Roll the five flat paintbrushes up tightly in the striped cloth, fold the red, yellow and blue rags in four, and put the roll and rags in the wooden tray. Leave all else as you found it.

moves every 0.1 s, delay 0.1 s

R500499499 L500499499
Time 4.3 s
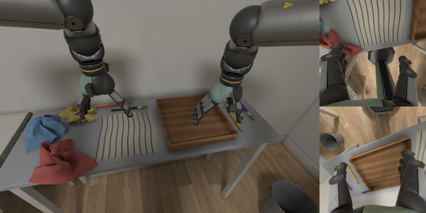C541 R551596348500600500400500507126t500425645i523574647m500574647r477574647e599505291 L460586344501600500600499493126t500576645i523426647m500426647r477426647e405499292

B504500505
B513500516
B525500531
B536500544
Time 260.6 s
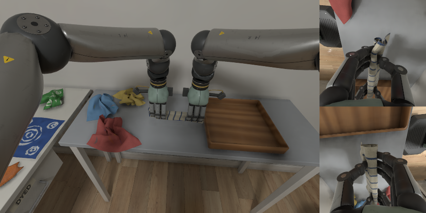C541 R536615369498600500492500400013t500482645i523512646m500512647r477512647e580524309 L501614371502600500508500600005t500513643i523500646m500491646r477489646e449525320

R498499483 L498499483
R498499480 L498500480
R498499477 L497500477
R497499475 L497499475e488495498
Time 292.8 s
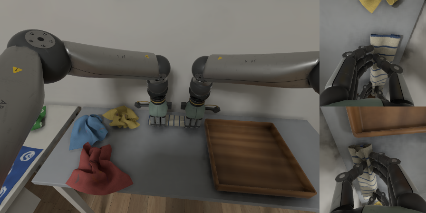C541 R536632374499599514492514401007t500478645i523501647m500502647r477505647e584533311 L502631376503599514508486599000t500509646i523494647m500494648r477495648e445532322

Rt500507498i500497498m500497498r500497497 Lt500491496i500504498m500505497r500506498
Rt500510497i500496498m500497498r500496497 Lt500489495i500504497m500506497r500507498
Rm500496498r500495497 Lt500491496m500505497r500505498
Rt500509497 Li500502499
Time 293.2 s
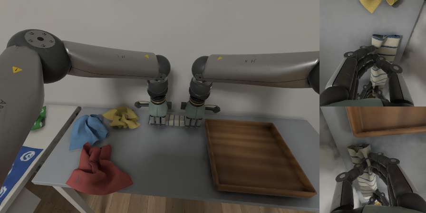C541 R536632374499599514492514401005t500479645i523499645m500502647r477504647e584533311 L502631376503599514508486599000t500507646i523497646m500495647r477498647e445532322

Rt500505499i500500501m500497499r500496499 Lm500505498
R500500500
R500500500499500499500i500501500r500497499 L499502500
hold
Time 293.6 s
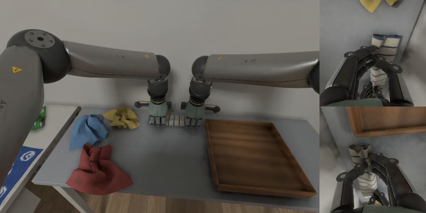C541 R536632374499599514492514401003t500481644i523498646m500502647r477504647e584533311 L502631376503599514508486599000t500506645i523498646m500493648r477499647e445532323

R500501500i500500499m500497499
Rr500496499
hold
L499502500
Ri500500501
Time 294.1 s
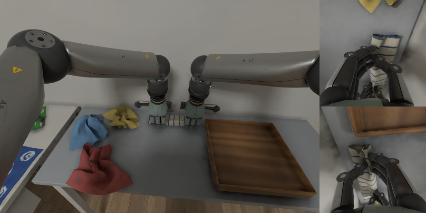C541 R536632375500599513492513401003t500481645i523498645m500501647r477504647e582533312 L502631376503599514508486599000t500506645i523498646m500493648r477499647e445532323

R501501501
hold
Rt500505499
R500501499
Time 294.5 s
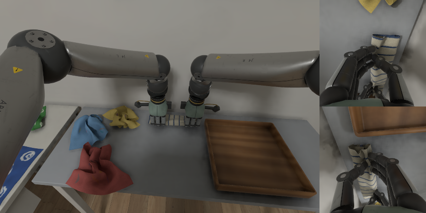C541 R536632375500599513492513401002t500481645i523498646m500501646r477503647e582533312 L502631377503599514508486599000t500506645i523498646m500493648r477499646e445532323

Rm500497499
Rt500505498
hold
R501500500 L500501500
R501499500 L500499500499499500500
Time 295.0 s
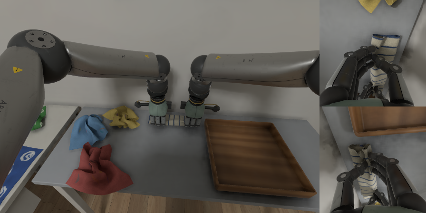C541 R536632375500599513492513401002t500481645i523498646m500501647r477503647e582533312 L502631377503599514508486599000t500506645i523498646m500493648r477499646e445532323

R500497500 L499497500
R500494500 L499495500
R500493499 L500493500t500493497i500501500m500508497r500503499
R500492499t500505499i500499500r500497499 L500492500t500493497
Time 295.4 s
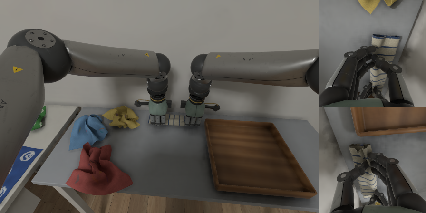C541 R536630375500599513492513401000t500483644i523498646m500501647r477502646e582532311 L501630377503599513507487599000t500505645i523499646m500492648r477501646e446531322

R500492500i500499499m500496498 L500492500t500492496i500502499m500509496r500502499
R500492500501501501500t500506498i500498499m500495498r500498499 L500493501
R500493500t500506498r500498499 L500494501m500510496
R500494500 L499495500t500500501i500497501m500505498r500494502
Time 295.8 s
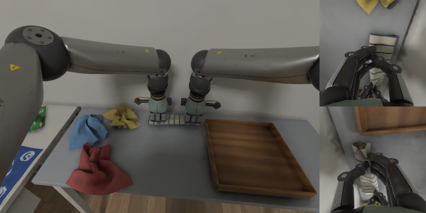C541 R536628375499599514492514401000t500484644i523497645m500501647r477499646e583530310 L502627377503599513507487599000t500504644i523500645m500492648r477503645e446530322

L499496499t500499500m500506498
R499498499 L499497499t500500499m500505498
R500498499 Lt500500499i500498501r500497501
hold
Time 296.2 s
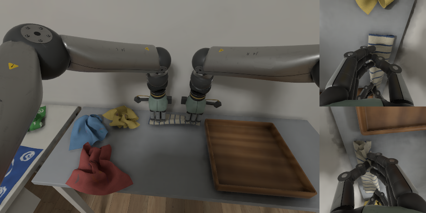C541 R536626375499599514491514401000t500485644i523496645m500502647r477498645e583530310 L501625378503599513507487599000t500505645i523498646m500492648r477498646e446529321

L500500499t500498500m500505498r500499500
Lt500497499m500505498r500500499
hold
hold
Lt500498499
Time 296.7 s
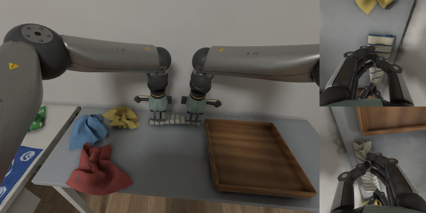C541 R536626375499599514491514401000t500485644i523496645m500502647r477498645e583530310 L502625378503599513507487599000t500506645i523497646m500492648r477497646e446529321

hold
hold
Li500501500
hold
Lm500504498
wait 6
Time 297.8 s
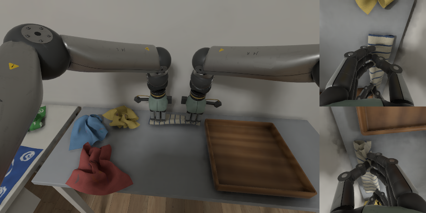C541 R536626375499599514491514401000t500485644i523496645m500502647r477498645e583530310 L502625378503599513507487599000t500506645i523498646m500492648r477497646e446529321

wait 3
Lt500499499
hold
hold
Lt500498499
hold
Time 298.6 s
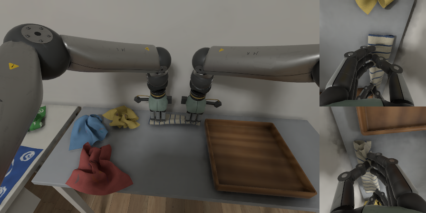C541 R536626375499599514491514401000t500485644i523496645m500502647r477498645e583530310 L502625378503599513507487599000t500506644i523498646m500492648r477497646e446529321

L499498499500500499500t500502500i500495501m500499499r500496501
L497497499501500498500t500519502i500480502m500484501r500480503
L493496500501500496500t500533501i500471501m500474500r500465501
L489494501501500493500t500535500i500470500m500472500r500472501
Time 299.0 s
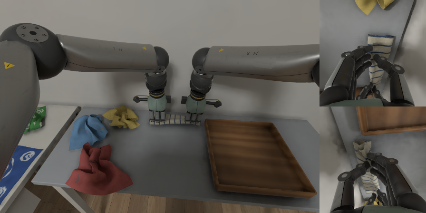C541 R536626375499599514491514401000t500485644i523496645m500502647r477498645e583530310 L501625378505599514507486599012t500515646i523487648m500484648r477486648e444529321

L486492502501500490500i500478499m500478499r500479499
L484491503501500489500i500485499m500486499r500488499
L483492504500500488500m500493499r500492499
L485494503500500488500
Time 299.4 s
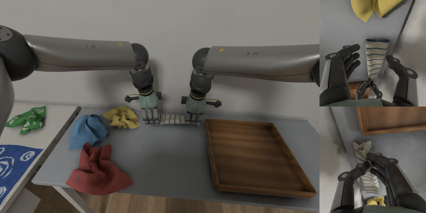C541 R536626375499599514491514401000t500485644i523496645m500502647r477498645e583530310 L495622380519597515504483599067t500543645i523460647m500458648r477460647e430529320

L485496503500500488500e469508494
L486497503499501488500
L486498503499501487500
L487500504499500488500
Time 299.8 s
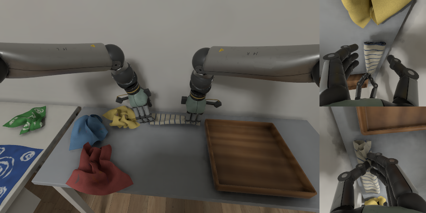C541 R536626375499599514491514401000t500485644i523496645m500502647r477498645e583530310 L489620381536592515502484599070t500545645i523458647m500457647r477457647e415532317

L487500503499500489500
L490499503499500490500
L492499502499500492500
L495500501499500494500
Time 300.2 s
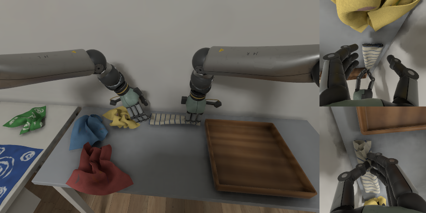C541 R537626375499599514491514401000t500485644i523496645m500502647r477498645e583530310 L484620383550585514499485599070t500545645i523458647m500457647r477457647e405538313

L498499499500500497500
L499499499
Rr500499500
hold
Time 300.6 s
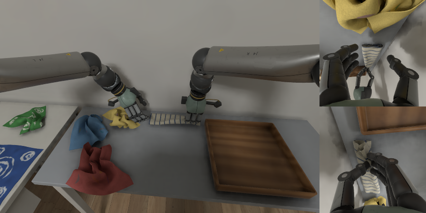C541 R537626375499599514491514401000t500485644i523496645m500502647r477498645e583530310 L482620384553583513499485599070t500545645i523458647m500457647r477457647e402540312

hold
hold
Rt500506498
L502499498
hold
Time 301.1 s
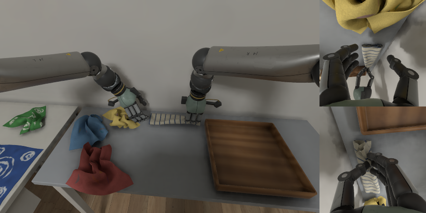C541 R537626375499599514491514401000t500485644i523496645m500502647r477498645e583530310 L482620384553583513499485599070t500545645i523458647m500457647r477457647e402540312

Rm500493497
hold
hold
hold
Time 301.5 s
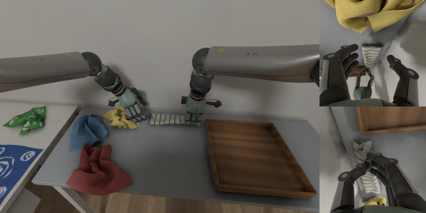C541 R537626375499599514491514401000t500486644i523496645m500502648r477498645e583530310 L483620383553583513499485599070t500545645i523458647m500457647r477457647e402540312

hold
hold
hold
hold
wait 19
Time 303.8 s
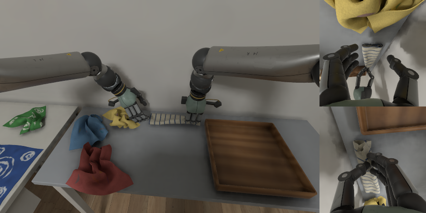C541 R537626375499599514491514401000t500486644i523496645m500502648r477498645e583530310 L483620383553583513499485599070t500545645i523458647m500457647r477457647e402540312

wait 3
L502499499500500501500t500497500i500503500m500502500r500503500
L504499498499500503500t500494500i500506500m500506500r500506500
L507499497499501506500t500491500i500509500m500509500r500509500
L510499496498501509500t500489500i500511500m500511500r500511500
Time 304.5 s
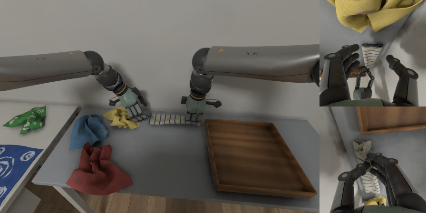C541 R537626375499599514491514401000t500486644i523496645m500502648r477498645e583530310 L484621383551585512499486599064t500542645i523461647m500460647r477461647e403539313

L513498496497501512500t500488500i500512500m500512500r500511500
L515498495497501513500t500488500i500505500m500511500r500511500
L516498495497502513500t500495500i500505500m500506500r500506500
L515499495497502513500t500495500i500504500m500504500r500504500
